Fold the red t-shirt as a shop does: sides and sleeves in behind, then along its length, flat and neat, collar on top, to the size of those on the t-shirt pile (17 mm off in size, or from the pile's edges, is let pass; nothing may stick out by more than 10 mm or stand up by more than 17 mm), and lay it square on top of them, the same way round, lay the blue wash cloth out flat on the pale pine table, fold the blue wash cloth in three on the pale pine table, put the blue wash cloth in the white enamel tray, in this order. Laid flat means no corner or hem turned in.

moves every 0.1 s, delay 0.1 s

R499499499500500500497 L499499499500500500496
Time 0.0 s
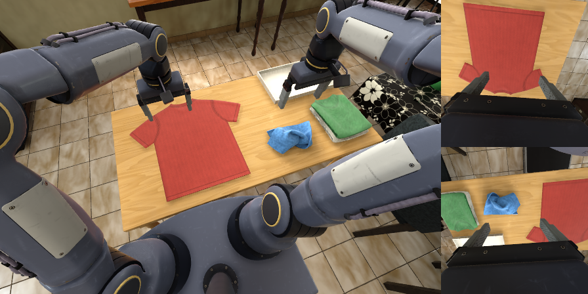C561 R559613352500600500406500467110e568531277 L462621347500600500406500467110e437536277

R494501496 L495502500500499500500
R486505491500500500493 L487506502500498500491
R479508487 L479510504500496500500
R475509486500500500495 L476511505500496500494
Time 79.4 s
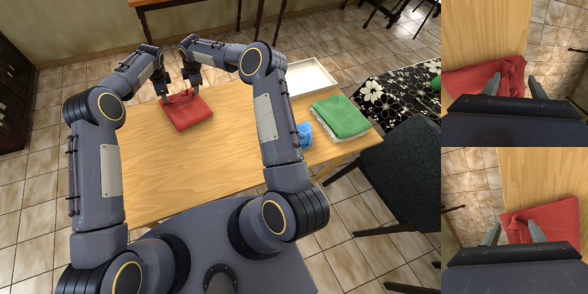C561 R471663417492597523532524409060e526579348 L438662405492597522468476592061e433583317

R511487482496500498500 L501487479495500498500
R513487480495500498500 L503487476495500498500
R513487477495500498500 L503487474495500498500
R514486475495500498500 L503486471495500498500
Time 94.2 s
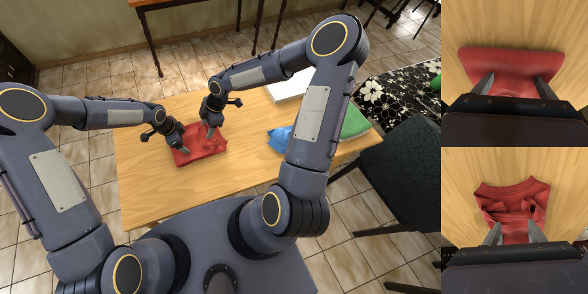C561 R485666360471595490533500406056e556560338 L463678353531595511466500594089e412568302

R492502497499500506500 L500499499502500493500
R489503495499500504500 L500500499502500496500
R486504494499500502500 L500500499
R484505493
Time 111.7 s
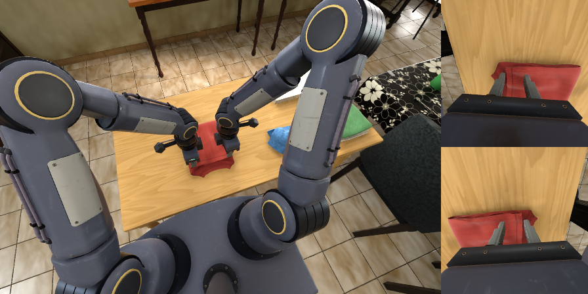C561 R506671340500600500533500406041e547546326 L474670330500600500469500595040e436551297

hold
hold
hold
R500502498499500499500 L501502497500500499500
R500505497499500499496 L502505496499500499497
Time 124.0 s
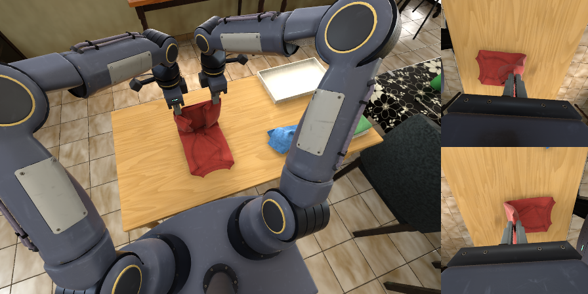C561 R496633368500600500533500406007e551543321 L465633356500600500467500594003e428548291

R506507483 L506507483
R506508483 L506508483
R505509484 L505509484
R505510485 L504510485
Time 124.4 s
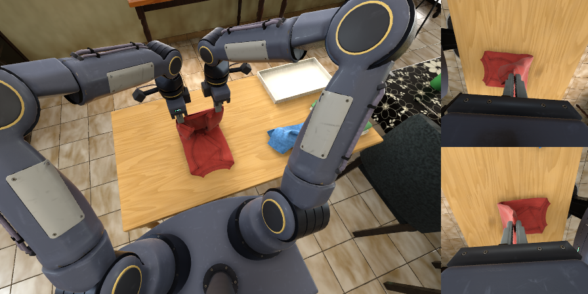C561 R498636361500600500533500406007e553541318 L467636350500600500467500594003e428546289

R505511486 L504511486
R504510487 L504510487
R503510489 L504510488
R503510490 L503510490
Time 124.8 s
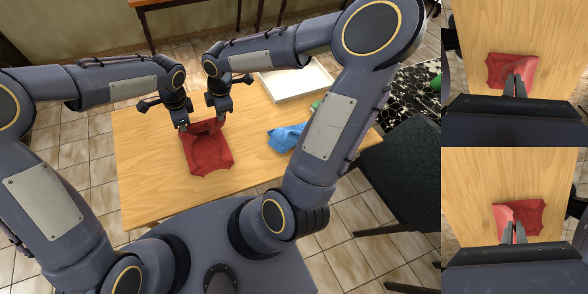C561 R500640356500600500533500406007e554541317 L469640344500600500467500594003e428545288

R503510491 L502510491
R502508493 L502508493
R501504496
hold
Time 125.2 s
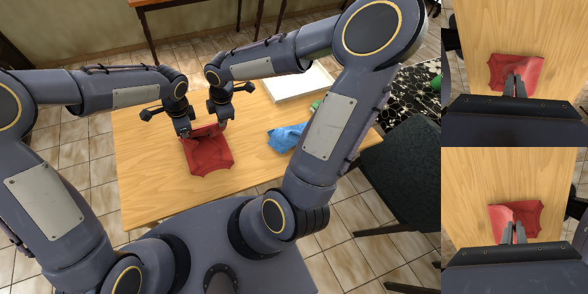C561 R501644353500600500533500406007e554541317 L470644341500600500467500594003e429545288

hold
hold
R500502497 L500503497
R501506495 L501507495
R502510493 L501511493
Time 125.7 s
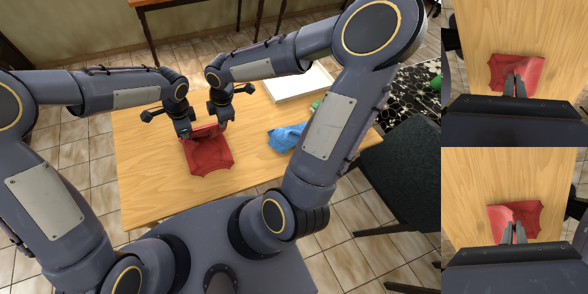C561 R501645352500600500533500406007e554541317 L470645340500600500467500594003e429545288

R502512493 L502511492
R502513492 L502512492
R503514491 L502514491
R503515490 L503515491
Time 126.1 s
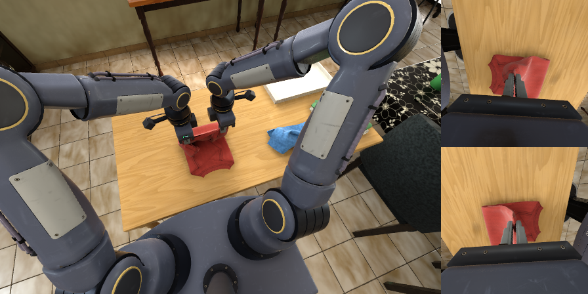C561 R502650350500600500533500406007e553541318 L471650338500600500467500594003e430546289

R503515490 L503516490
R503515490 L503516490
R503516489 L503517489
R503517489 L503516489
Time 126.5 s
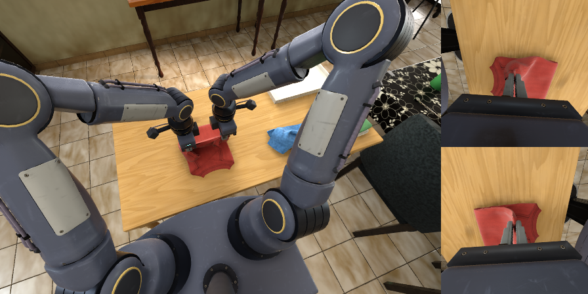C561 R504658346500600500533500406007e551543321 L472658334500600500467500594003e432547292

R503518488e497506509 L503517488
R503517489e497506509 L503517488
R503516489e495505508 L504516489
R504516489e493504507 L504516489
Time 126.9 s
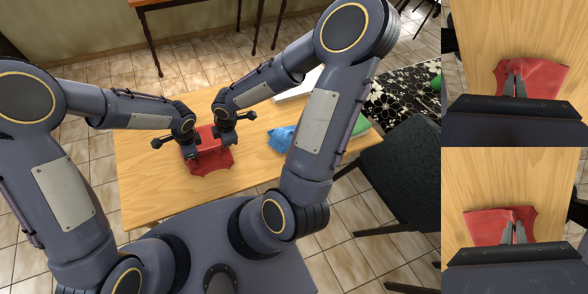C561 R505664342500600500533500406007e550545323 L473664330500600500467500594003e434548294

R503516489e492504508 L503516489
R503515490e491505508 L502515490
R503514492e491505507 L503514491
R502514493e490505507 L502514493
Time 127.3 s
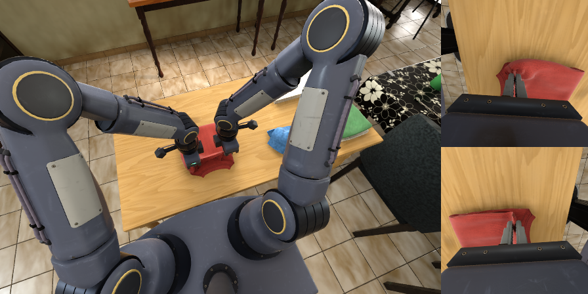C561 R506671338500600500533500406007e547547326 L475671326500600500467500594003e437550296

R502513493 L502513493
R501511494 L501511494
R501508495 L501509495
R501505496
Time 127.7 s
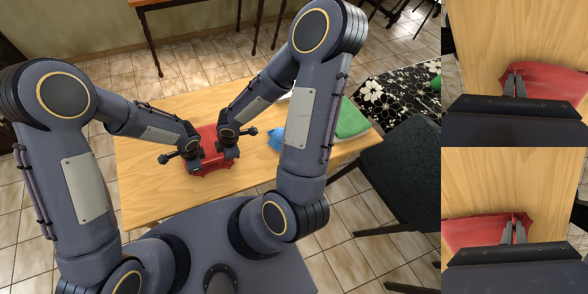C561 R507677335500600500533500406007e543549329 L476676323500600500467500594003e441552299

L500501498
hold
L500500499
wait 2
R500500500
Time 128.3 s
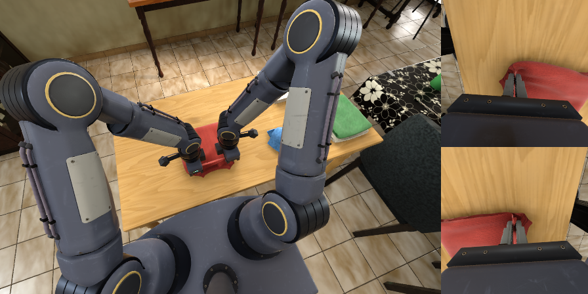C561 R507678335500600500533500406007e541549329 L476678323500600500467500594003e442553299

L500501499
hold
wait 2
R501501497500500500509 L500501497500500500513
R502502495500500500519 L501501495500500500523
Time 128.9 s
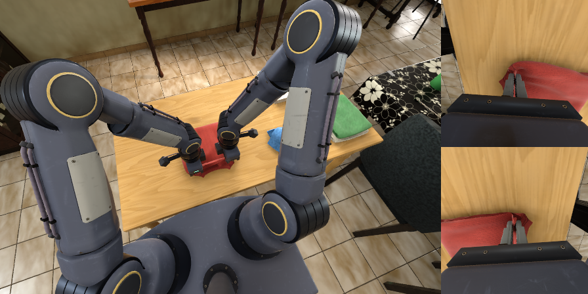C561 R507678335500600500533500406007e541549330 L476678323500600500467500594003e442553300

R502501493 L502501493
R501500493500500500529 L502500493500500500529
R502500493 L502500493
R502500494500500500521 L501500494501500500507
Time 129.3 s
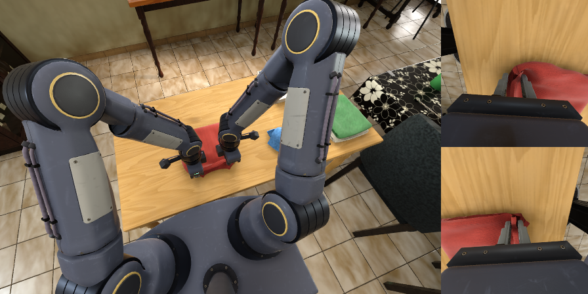C561 R508679333500600500533500406022e540549329 L477679321500600500467500594035e443553299

R501500495 L501500494
R501499496 L501499495
hold
R500499498
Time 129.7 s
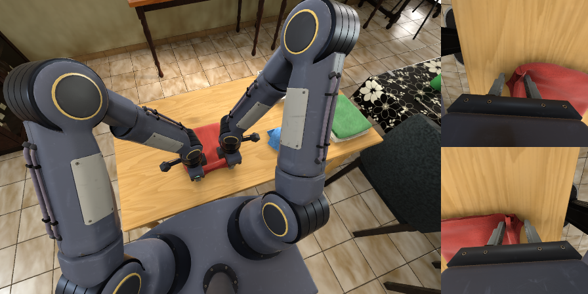C561 R509679331500600500533500406043e540548329 L477679319500600500467500594042e445552298

R500498498 L500497499
R500495498 L500495499
R500492499 L500492499
R500490499 L500490499
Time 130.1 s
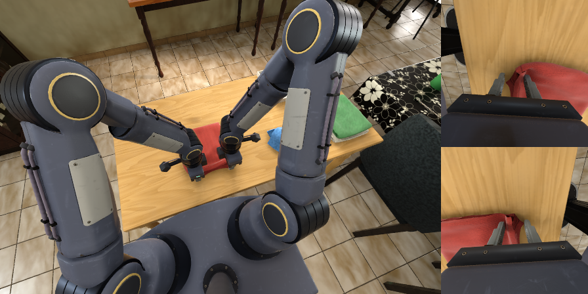C561 R509678331500600500533500406043e541548328 L477678319500600500467500594042e444551298

R500489499 L500489499
R499487500 L499488500
R498486504 L498486505
R496485510 L496484510
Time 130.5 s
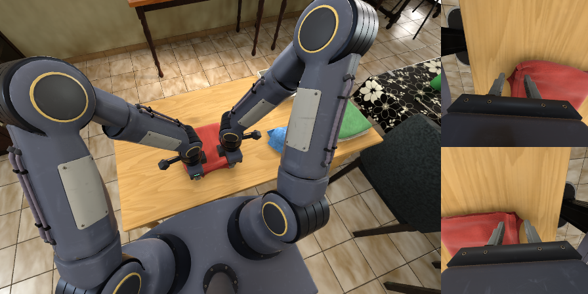C561 R509673331500600500533500406043e546545324 L477673319500600500467500594042e441548295

R495484515 L493484515
R494484519 L491484518
R493484521 L490484522
R493485522500500500497 L491485523
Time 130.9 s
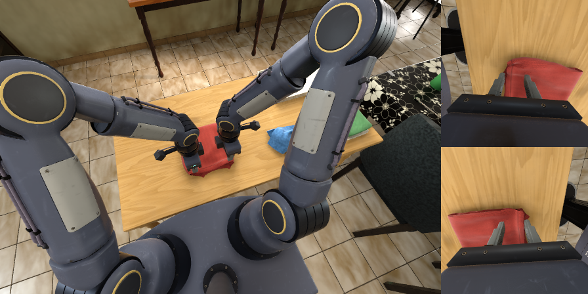C561 R507667337500600500533500406043e549544323 L475667325500600500467500594042e436547293

R493487521 L491487521
R494489518 L492490518
R496493511 L495493511
hold
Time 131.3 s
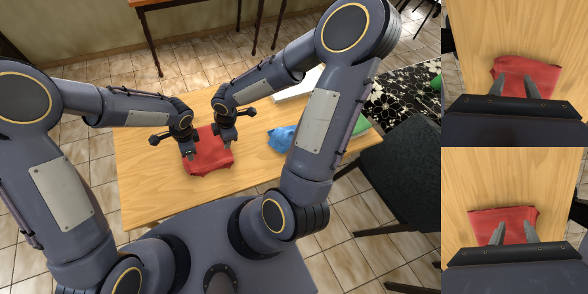C561 R504662345500600500533499406040e551545323 L471662334500600500467500594042e432548293

L500499499500500500500
hold
hold
hold
R497500506 L497500506499500500500
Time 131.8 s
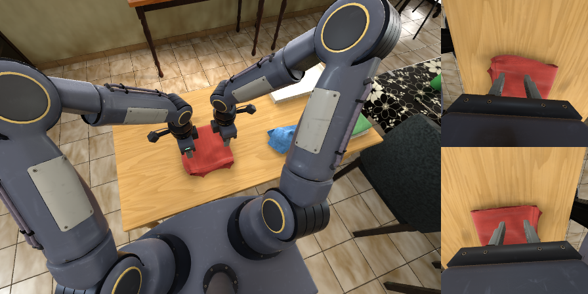C561 R504661346500600500533500406040e551545323 L471661335500600500467500594042e432548293

R494500514499500500500 L495501514499500499497
R492501520498500499500 L494502520498500499500
R491502521498500499500 L493502522498500499500
R490502523498500499500 L492502524498500499500
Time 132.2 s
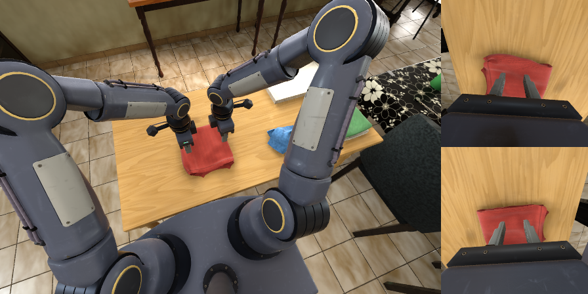C561 R501662354501600497533497406040e549548328 L469662342501600497467503594039e430553297

R490503523498500499500 L492503524498500499500
R491504523498499499500 L493504524497500499500
R491505523497500499500 L493505524497500499500
R491506522497500499500 L493506522497500499500
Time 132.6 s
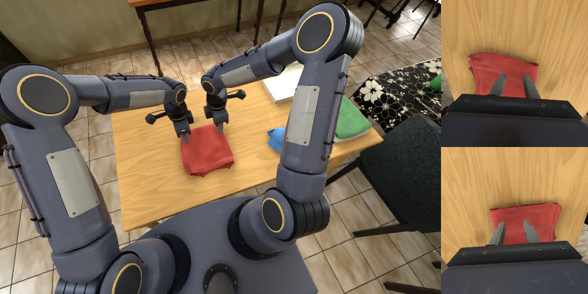C561 R497663363502600494534494406040e547553333 L466663351502600493467507594039e429558302

R492507521497500499497 L493507521498500499500
R493508519497500499500 L493508519497500499500
R494508515497500499500 L495508516497500499497
R494509512497500499500 L496509513497500499500
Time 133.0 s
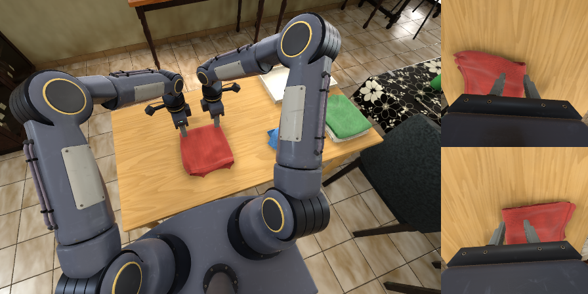C561 R494667371504599489533488406037e543560339 L463667360504599489467512594039e428566307

R496509509497500499500 L497509510497500499500
R498509505497500499500 L498510505497500499500
R499510502498500499500 L499510502498500499500
R499512500 L499512500
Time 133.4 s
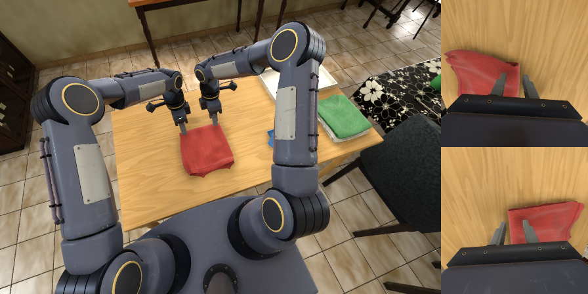C561 R493671375505599484533483407037e540566343 L462671364505599484467517593036e429573311

R499513500 L500513499
R500512499 L500513499
R500511499 L500511499
R500509499 L500508499
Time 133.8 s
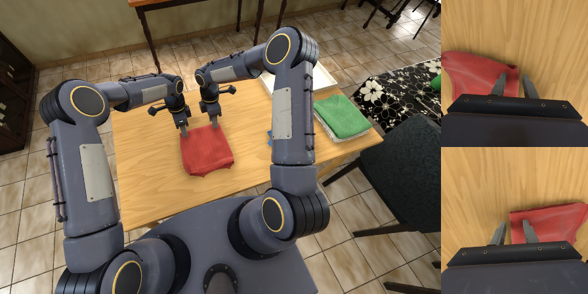C561 R493676375506599484533483407037e538570345 L462676364506599484467517593036e429576313

R500507499 L500506499
R500504499 L500505499
R500503499 L499504499
R500503499 L499503499
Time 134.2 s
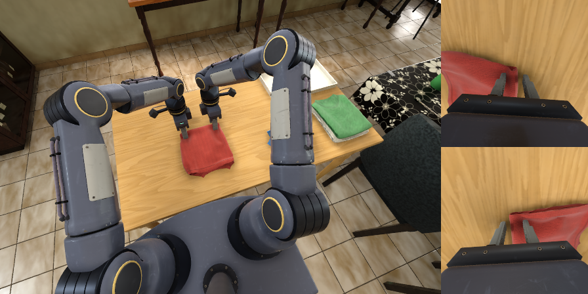C561 R493679375506599484533483407037e538572346 L462679364506599484467517593036e429578314

L500502499
R500501499
hold
hold
hold
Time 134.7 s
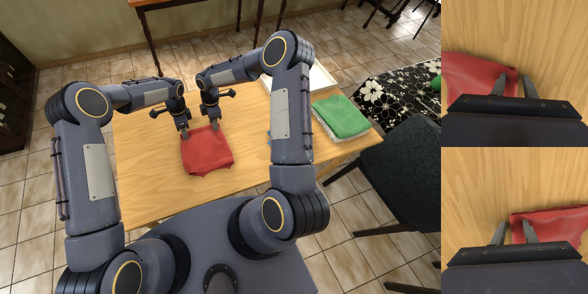C561 R493680375506599484533483407037e537572347 L462680364506599484467517593036e429578315

R500500498500500500495 L500501498500500500496
R500499497500500500491 L500500497500500500491
R501499496 L501500496
R501499496500500500486 L501500496500500500487
R501499497 L501500496
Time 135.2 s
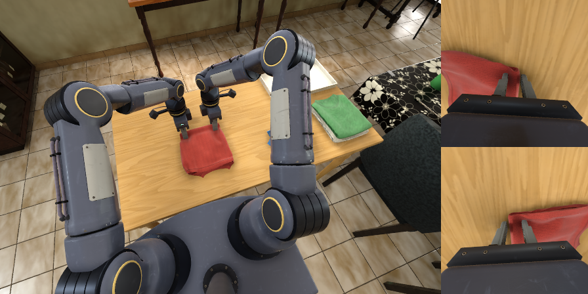C561 R493680374506598484533483407025e538572347 L462680363506598484467517593023e429578314

R500499498500500500495 L500500497500500500495
R501499497 L501500497
R501500496500500500495 L501500497500500500494
R501500496 L501500496
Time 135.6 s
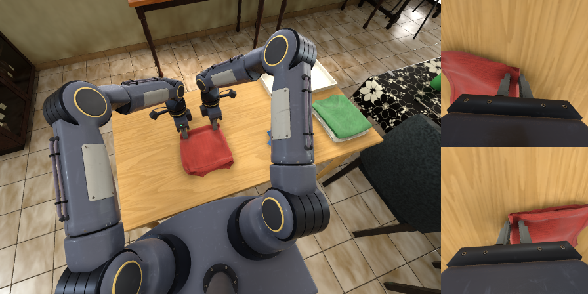C561 R493679373506598483533482407015e538571346 L463680362506598483467518593015e429578314

L501500496
R501499498
hold
L500500498
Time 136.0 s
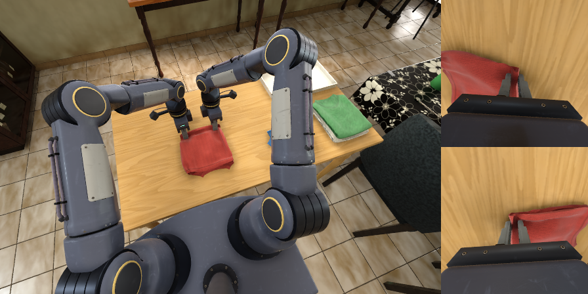C561 R494679373506598483533482407014e538571346 L463679362506598483467518593015e429577314

R500500499501500500493 L500500498500500500492
R500500499501500500493 L500500498500500500492
R500500499500500500493 L500500498500499500492
hold
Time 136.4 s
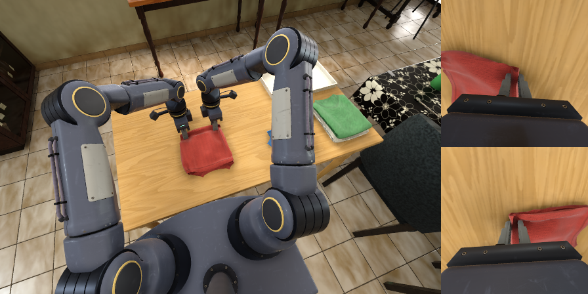C561 R494679373506599484533483407013e538570346 L463679362506598483467518593014e429577314

R500500499500500500495 L500501498500500500495
R500501499500500500495
R500501499500500500495
hold
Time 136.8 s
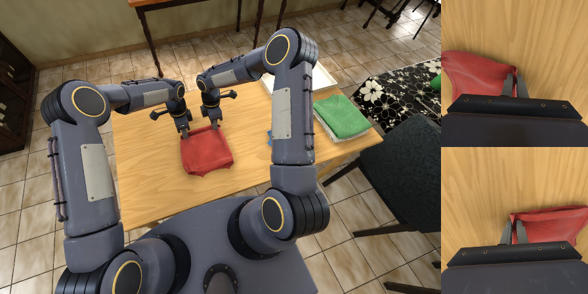C561 R494679373506599484533483407010e538571346 L463679362506598484467518593008e429577314

hold
R500501498
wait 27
R500499498 L499499498
R500497498 L499497498
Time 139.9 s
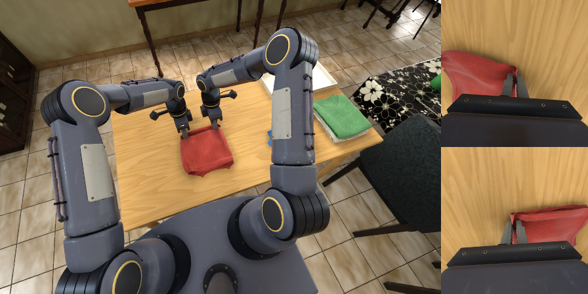C561 R494679373506599484533483407008e538570346 L463679361506598483467518593007e429577314

R501495497 L500495497
R501493497 L500493496
R501491497 L501491496
R501489496 L501489496
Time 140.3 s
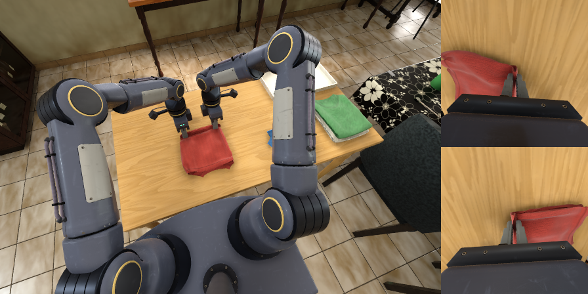C561 R494677372506598484533483407007e539569345 L463677361506598483467518593007e429575313

R502489494 L502488495
R502487493501500500500 L502487493501500501500
R502486492 L502486491
R503485490 L503485490501500500500
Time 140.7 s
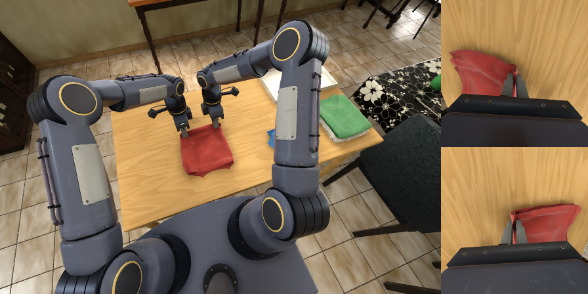C561 R495672370506599485533484407007e541565343 L464672359505599484467517593007e429571311

R504483488 L503483488
R504482487501500500500 L504483487501500500500e495487491
R504481485 L504481486
R505481485 L504481485
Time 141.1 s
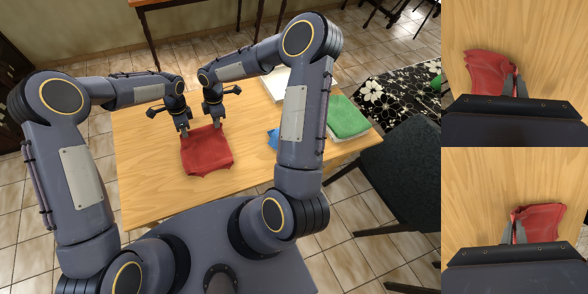C561 R496665365505599486533485407007e543559338 L465665354505599486467515593007e428565307

R505480485500500500500 L505480485500500501500
R505479486501500500500 L505479485501500501500
R504478486 L505477486
R504477487502500501500 L504477487502500500500
